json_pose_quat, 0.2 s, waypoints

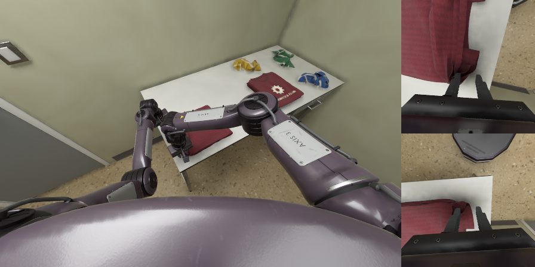R 424 97 840, 6 -3 -100, -51 86 -5, 33. L 611 210 841, 15 -19 -97, -50 83 -24, 33. Base. Head 0 57. Camera 126 3 1516, 54 0 -84, 0 -100 0
{"right": {"position": [0.424, 0.097, 0.840], "rotation": [0.026, -0.263, 0.964, -0.020], "gripper": 0.033}, "left": {"position": [0.611, 0.210, 0.841], "rotation": [0.049, -0.266, 0.956, -0.114], "gripper": 0.033}, "base": [0.000, 0.000, 0.000], "head": [0.001, 1.001]}

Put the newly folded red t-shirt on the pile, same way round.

{"right": {"position": [0.424, 0.097, 0.866], "rotation": [0.027, -0.262, 0.964, -0.023]}, "left": {"position": [0.612, 0.210, 0.865], "rotation": [0.049, -0.261, 0.957, -0.113]}, "base": [0.000, -0.001, 0.000]}
